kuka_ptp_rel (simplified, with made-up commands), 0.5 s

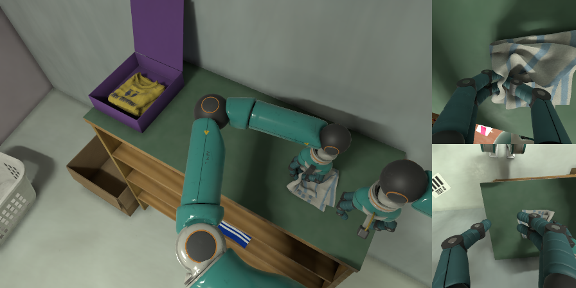R joints 145 53 -70 115 117 -94 2, 375 -15 1000, 9 5 -99, -8 100 4, 44, tips 0 -31 146, 12 30 147, -12 30 147. L joints 126 65 -80 112 -79 98 -10, 468 165 866, -1 19 -98, 8 -98 -19, 0, tips 0 4 141, 12 -8 145, -12 -8 144. Torso joints 324. Base. Camera -26 42 1758, 41 37 -83, 61 -79 -6

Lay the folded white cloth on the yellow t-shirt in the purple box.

R: PTP_REL {A1 0.02, A2 0.02, A3 0.02, A4 0.07, A5 0.02, A6 0.01, A7 0.05}
R: GRIP(44.4)
L: PTP_REL {A1 0.11, A2 1.13, A3 1.12, A4 0.15, A5 0.94, A6 -0.49, A7 -1.09}
L: SET_thumb({thumb_x 0.0, thumb_y -4.7, thumb_z -3.6})
L: SET_index({index_x 0.0, index_y 5.0, index_z -3.1})
L: SET_middle({middle_x 0.0, middle_y 5.2, middle_z -2.4})
